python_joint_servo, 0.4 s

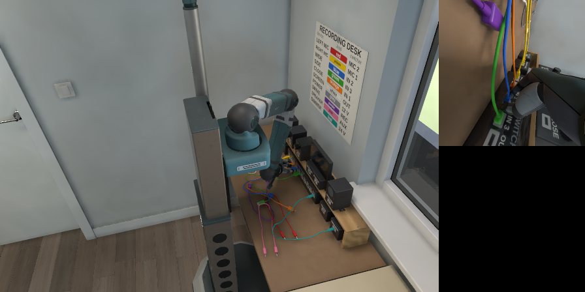R joints -39 98 114 -101 -70, 370 220 45, 87 -1 -49, 3 100 3, 7, tips 17 30 124, 16 59 126, 7 45 63. Torso joints 804. Base. Camera -180 -1004 1219, 11 79 -60, 97 -21 -9
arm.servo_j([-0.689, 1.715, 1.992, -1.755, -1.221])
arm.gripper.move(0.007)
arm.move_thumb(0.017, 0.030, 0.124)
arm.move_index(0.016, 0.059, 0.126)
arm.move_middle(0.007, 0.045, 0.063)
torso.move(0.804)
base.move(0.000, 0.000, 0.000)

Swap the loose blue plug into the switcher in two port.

arm.servo_j([-0.692, 1.715, 1.993, -1.755, -1.219])
arm.gripper.move(0.008)
arm.move_thumb(0.017, 0.028, 0.124)
arm.move_index(0.016, 0.061, 0.126)
